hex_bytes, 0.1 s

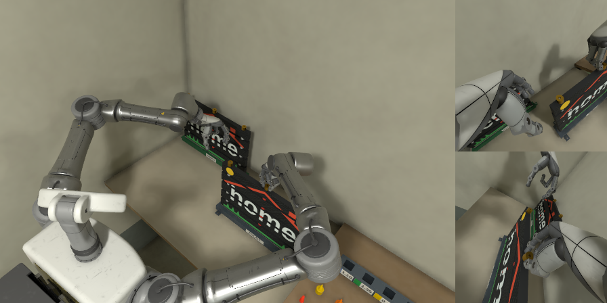R 197 939 830, 0 100 -1, -49 1 87, 6, tips 17 39 133, 26 67 136, 4 55 132, -11 46 60. L -7 890 1011, 15 97 -21, -81 0 -59, 68, tips 12 -9 134, 26 -93 136, 7 -93 136, -11 -44 71. Base. Camera 1270, 3 68 74, 100 -4 0

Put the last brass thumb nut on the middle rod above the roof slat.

7FE8078018017FF9EEFFF7EE7F78028067F3802800800800800800800800800800800800800566800800800800800800800800800800800800800800800
